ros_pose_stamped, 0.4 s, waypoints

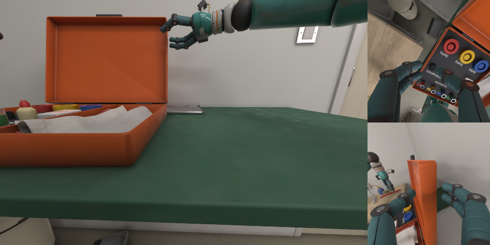R 660 165 1169, 13 99 -10, 96 -15 -24, 50, tips 0 -34 145, 12 33 147, -12 33 147. L 384 545 1068, -1 0 -100, 63 -78 0, 25, tips 0 22 145, 12 -20 147, -12 -20 147. Base. Head 12 14. Camera 190 19 982, 95 19 -25, 20 -98 0
right_pose: {position: {x: 0.6597, y: 0.1654, z: 1.1691}, orientation: {x: -0.612, y: -0.419, z: -0.446, w: 0.501}}
right_gripper: {position: 0.0498}
right_thumb: {thumb_x: 0.0000, thumb_y: -0.0340, thumb_z: 0.1454}
right_index: {index_x: 0.0115, index_y: 0.0329, index_z: 0.1468}
right_middle: {middle_x: -0.0115, middle_y: 0.0329, middle_z: 0.1469}
left_pose: {position: {x: 0.3843, y: 0.5449, z: 1.0683}, orientation: {x: -0.943, y: -0.333, z: 0.003, w: 0.000}}
left_gripper: {position: 0.0246}
left_thumb: {thumb_x: 0.0000, thumb_y: 0.0217, thumb_z: 0.1455}
left_index: {index_x: 0.0115, index_y: -0.0203, index_z: 0.1467}
left_middle: {middle_x: -0.0115, middle_y: -0.0199, middle_z: 0.1467}
base: {forward: 0.0000, left: 0.0000, turn_left: 0.000}
head: {pan: 0.202, tilt: 0.248}

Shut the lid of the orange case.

right_pose: {position: {x: 0.6567, y: 0.1808, z: 1.1691}, orientation: {x: -0.612, y: -0.419, z: -0.446, w: 0.501}}
right_gripper: {position: 0.0499}
right_thumb: {thumb_x: 0.0000, thumb_y: -0.0345, thumb_z: 0.1454}
right_index: {index_x: 0.0115, index_y: 0.0330, index_z: 0.1467}
right_middle: {middle_x: -0.0115, middle_y: 0.0330, middle_z: 0.1468}
left_pose: {position: {x: 0.3714, y: 0.5897, z: 1.0692}, orientation: {x: -0.921, y: -0.389, z: 0.003, w: 0.003}}
left_gripper: {position: 0.0245}
left_thumb: {thumb_x: 0.0000, thumb_y: 0.0214, thumb_z: 0.1454}
left_index: {index_x: 0.0115, index_y: -0.0202, index_z: 0.1467}
left_middle: {middle_x: -0.0115, middle_y: -0.0208, middle_z: 0.1468}
base: {forward: 0.0001, left: -0.0002, turn_left: 0.000}
